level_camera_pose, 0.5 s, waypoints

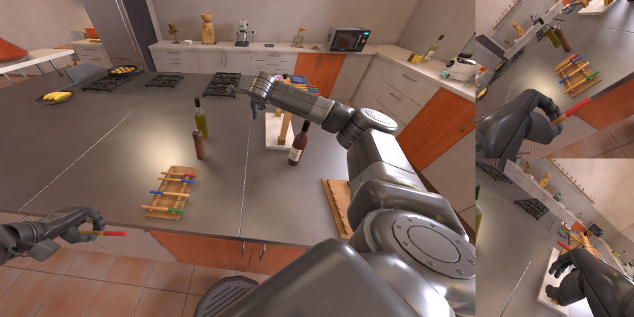R 79 362 639, 3 98 20, 14 -20 97, 20, tips 15 29 125, 23 64 126, 6 64 126, -10 40 66, -22 39 59. L -404 464 168, 0 100 0, -4 0 -100, 7, tips 15 -36 124, 24 -59 126, 7 -58 125, -10 -43 55, -22 -42 51. Base. Head -28 45. Camera 605, 0 71 71, 100 0 0
R520590410503598520514480597020t500500500i500500500m500500500r500500500l500500500 L399616292500600500496500400007t500500500i500500500m500500500r500500500l500500500 B500500500 E500500

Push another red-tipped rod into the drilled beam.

R483610382502598519513481597020t499500500r500500501 L399616292500600500496500400000t501487495i499506498m499506498r500501501
